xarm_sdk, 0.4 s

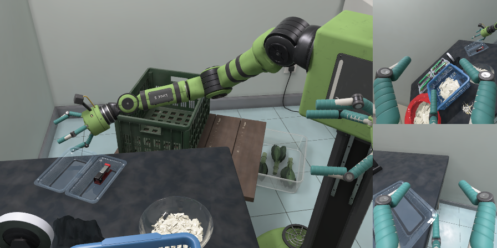R 438 -724 819, 82 -46 -33, -28 -84 47, 102. L 436 -5 1200, 49 -86 -11, -86 -47 -20, 102. Camera 878 123 1524, -62 -51 -59, -63 78 0
right.set_servo_cartesian([438.5, -724.2, 819.2, 125.3, -54.8, 30.9])
right.set_gripper_position(848)
left.set_servo_cartesian([436.2, -5.3, 1199.7, -117.7, -76.8, -123.3])
left.set_gripper_position(850)

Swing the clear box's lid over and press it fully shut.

right.set_servo_cartesian([436.6, -701.6, 869.1, 130.0, -53.2, 36.5])
left.set_servo_cartesian([436.0, -5.1, 1199.8, -117.6, -76.8, -123.4])
